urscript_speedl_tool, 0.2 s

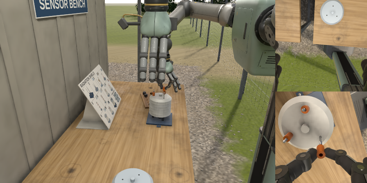R 147 432 1136, 3 100 -3, 87 -4 -48, 7, tips 0 -14 144, 23 82 144, 0 11 146, -23 77 145. L 46 164 580, 0 100 0, 15 0 99, 126, tips 0 76 145, 23 -74 147, 0 -74 147, -23 -74 147. Base. Camera 660, 0 38 93, 100 0 0

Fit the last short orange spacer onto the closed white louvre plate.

speedl(in_tool([0.003, -0.002, 0.020, 0.00, 0.00, 0.00]), a=5) # right
rq_move(255) # right
set_thumb([0.000, 0.000, 0.000]) # right
set_index([0.000, 0.000, 0.000]) # right
set_middle([0.000, 0.000, 0.000]) # right
set_ring([0.000, 0.000, 0.000]) # right
speedl(in_tool([0.000, 0.000, 0.000, 0.00, 0.00, 0.00]), a=5) # left
rq_move(0) # left
set_thumb([0.000, 0.000, 0.000]) # left
set_index([0.000, 0.000, 0.000]) # left
set_middle([0.000, 0.000, 0.000]) # left
set_ring([0.000, 0.000, 0.000]) # left
set_base([0.000, 0.000, 0.00])
